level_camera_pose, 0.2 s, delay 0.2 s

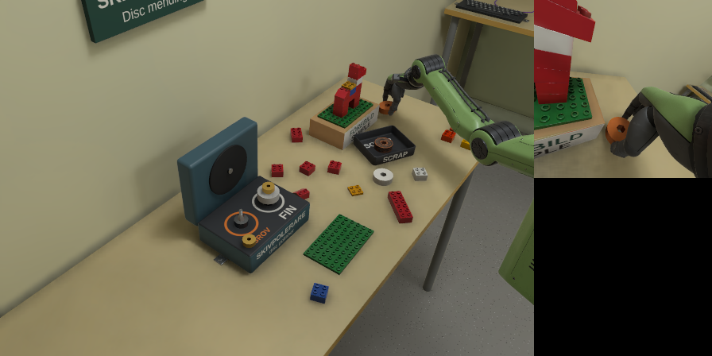R 379 802 1298, -15 99 6, -12 -7 99, 29, tips 15 15 125, 15 74 125, 6 44 66, -10 41 59. Base. Camera 848, 0 65 76, 100 0 0
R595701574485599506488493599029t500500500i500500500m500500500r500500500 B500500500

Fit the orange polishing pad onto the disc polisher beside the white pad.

R594686565485599506487493599013t501513498i501487498m500501497r500501498
